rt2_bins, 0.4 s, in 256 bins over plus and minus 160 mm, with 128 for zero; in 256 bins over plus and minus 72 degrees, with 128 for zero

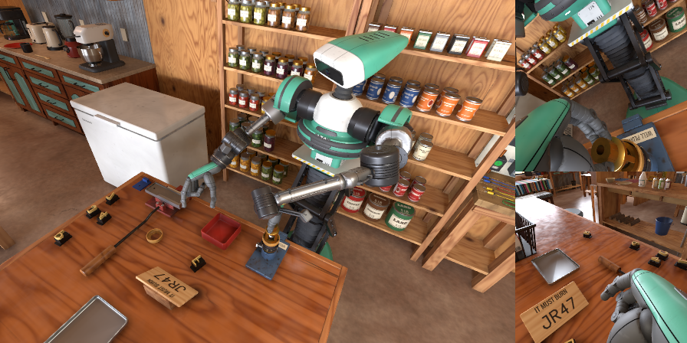R 612 -142 211, 47 41 -78, 66 -75 0, 48, tips 15 4 125, 15 90 126, 6 43 74, -10 40 66, -21 39 60. L 491 63 165, 1 0 -100, 92 38 1, 20, tips 12 -28 124, 24 -63 125, 7 -63 124, -10 -42 57, -22 -41 51. Base. Camera 944 328 794, -62 -47 -62, -64 77 6

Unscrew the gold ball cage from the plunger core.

0 128 128 128 128 128 128 126 128 128 128 128 128 128 128 128 128 128 128 128 128 128 128 129 129 128 127 128 188 241 128 128 128 128 128 128 128 128 128 127 127 127 128 128 128 128 128 128
